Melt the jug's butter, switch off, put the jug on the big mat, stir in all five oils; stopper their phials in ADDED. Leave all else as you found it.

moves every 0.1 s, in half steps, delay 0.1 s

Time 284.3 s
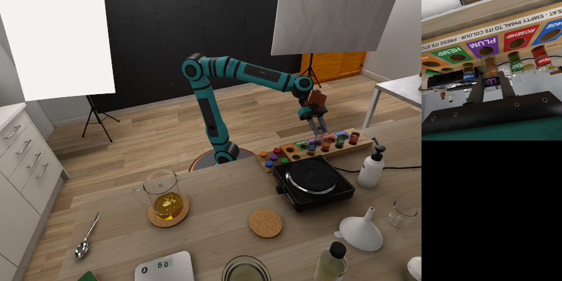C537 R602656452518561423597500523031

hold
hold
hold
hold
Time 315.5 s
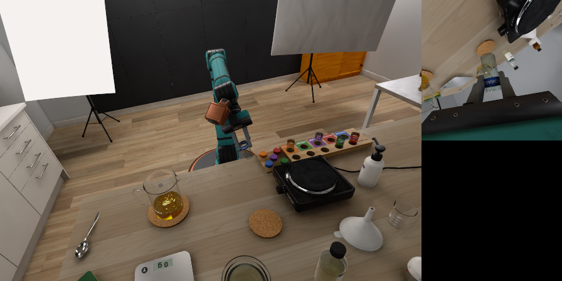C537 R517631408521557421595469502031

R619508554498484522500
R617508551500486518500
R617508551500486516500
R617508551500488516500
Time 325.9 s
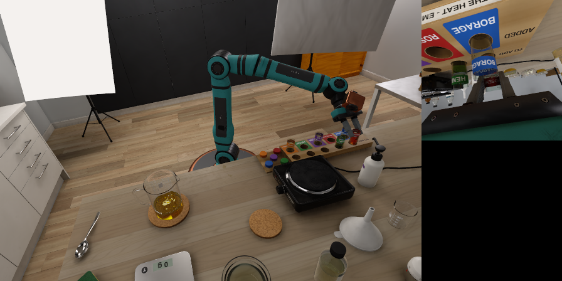C537 R638655447518562423597500523031

R432392476
R403420467
R386446461
R374470458
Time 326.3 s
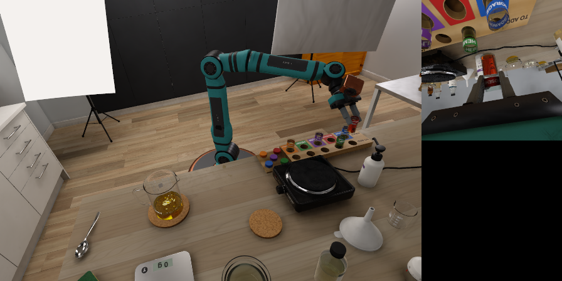C537 R626638443518562424597500523031

R370482455
R370488455
R370490455
R370490455
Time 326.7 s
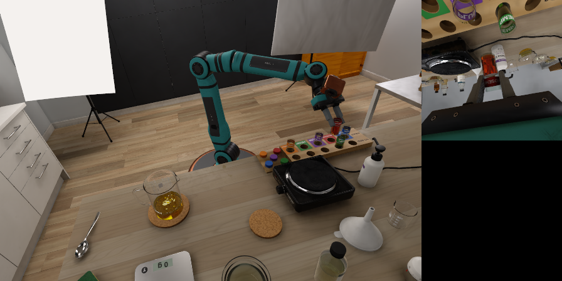C537 R603635434518562423597500523031

R370490455
R370490455500502498500
R370490455
R372490455498504496500
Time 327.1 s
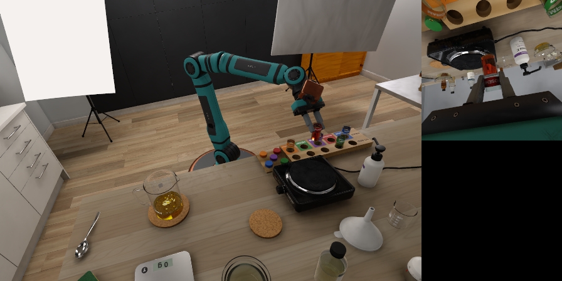C537 R581634426519562424597499523031

R372490455499506494500
R372488455499508492500
R370490455499508490500
R370490455499508490500
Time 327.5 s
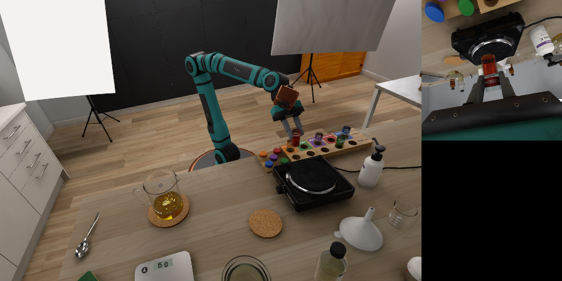C537 R559633418519561423598495520031

R370490455499510488500
R372488453500512486500
R372488453500512484500
R370488453500514482500
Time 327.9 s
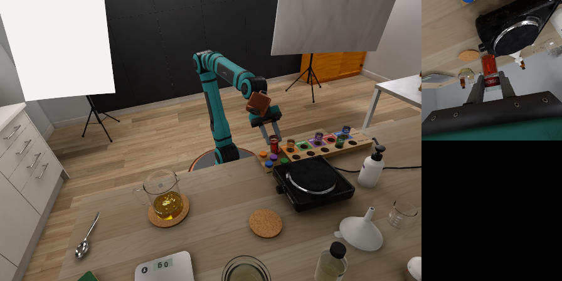C537 R536631410520559422598487515031

R370488453500514480500
R371488451500516478500
R371490451501518476500
R371490451501518474500
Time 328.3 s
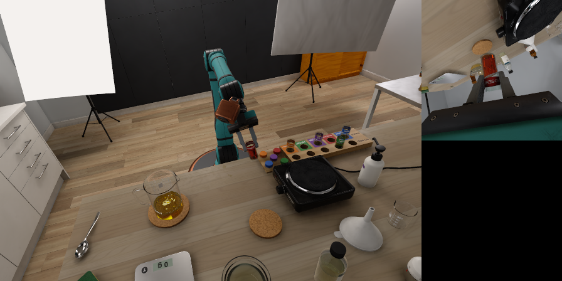C537 R514630402521557421596474507031

R371490451501520472500
R370490453501520470500
R371490451502522468500
R370490453502522466500
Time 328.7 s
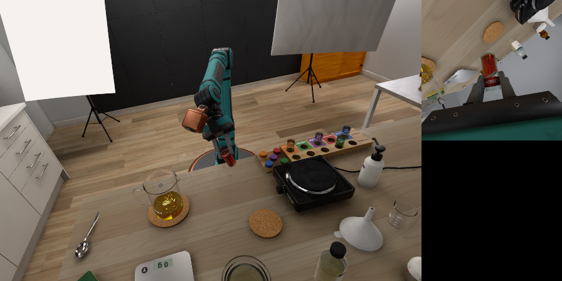C537 R492628394522554419591458496031

R371488451502524466500
R371488451502524464500
R373488452502524464500
R372490453502524462500
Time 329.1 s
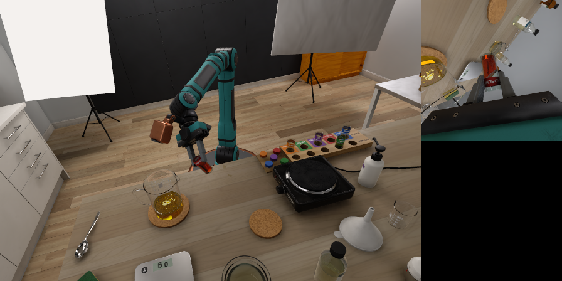C537 R469627385522551417578440484031

R376490456502524464500
R395492464501520470500
R423492473501518472500
R457492485510530451500
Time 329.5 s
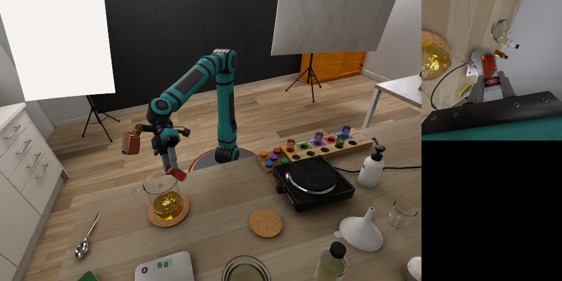C537 R450626378521548415563427474031

R482494496517544421500
R498496502523554404500
R502498502523552404500
R504498502522548412500
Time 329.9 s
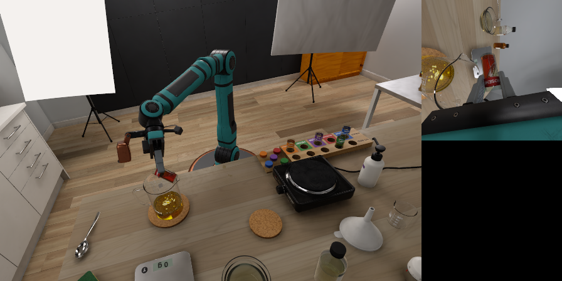C537 R444625376520546414522412458031

R502498502521542422500
R502496502518540428500
R502496502518538430500
R502496502516536431500
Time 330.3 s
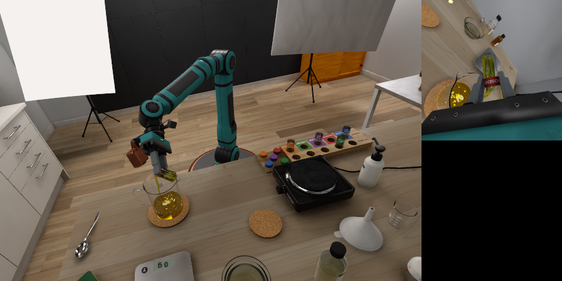C537 R445625376520547414459424449031

R502496502515534435500
R502498502515534437500
R502498502515532441500
R502498504512530445500
